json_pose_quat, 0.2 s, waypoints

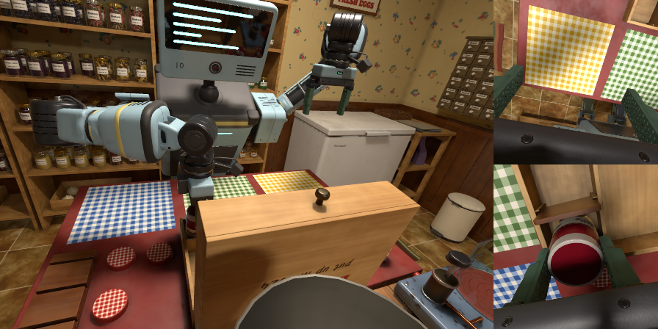R 522 -92 87, 0 0 -100, 100 1 0, 52. L 408 287 321, 0 0 -100, 0 -100 0, 110. Base. Camera 978 -168 468, -83 34 -45, 32 94 11
{"right": {"position": [0.522, -0.092, 0.087], "rotation": [0.001, -0.705, -0.710, -0.001], "gripper": 0.052}, "left": {"position": [0.408, 0.287, 0.321], "rotation": [0.000, 1.000, 0.000, 0.000], "gripper": 0.110}, "base": [0.000, 0.000, 0.000]}

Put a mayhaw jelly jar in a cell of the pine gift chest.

{"right": {"position": [0.522, -0.092, 0.082], "rotation": [0.001, -0.704, -0.710, -0.003], "gripper": 0.040}}
